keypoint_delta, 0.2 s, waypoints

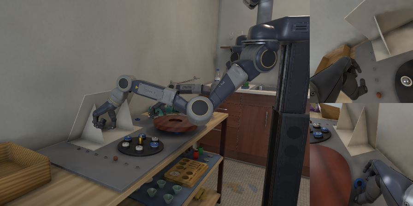R 25 413 1457, 5 94 -34, -99 0 -14, 30, tips 16 16 107, 16 78 107, 6 43 74, -10 40 66, -22 39 60. L -211 313 925, 3 100 -1, 98 -3 -21, 9, tips 17 -30 106, 18 -64 108, 6 -43 74, -10 -41 66, -22 -39 59. Base. Camera 455, 0 20 98, 100 -1 0

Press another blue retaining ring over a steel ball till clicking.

R500514500495500500504500501t500500500i500500500m500500500r500500500l500500500 L494503497494500501503500499t500500500i499501499m500500500r500500500l500500500 B500500500
